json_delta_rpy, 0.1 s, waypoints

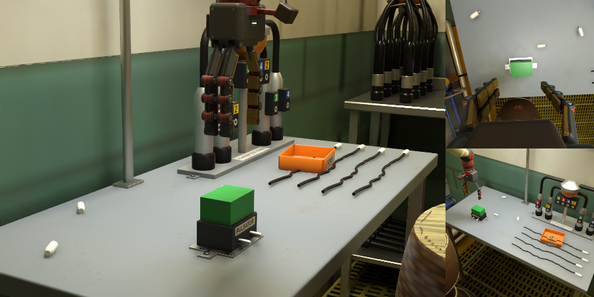R 472 -13 1084, 0 0 -100, 3 -100 0, 100. Base. Camera -12 839 1259, 50 -84 -22, -86 -51 1

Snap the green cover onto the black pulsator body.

{"done": true}
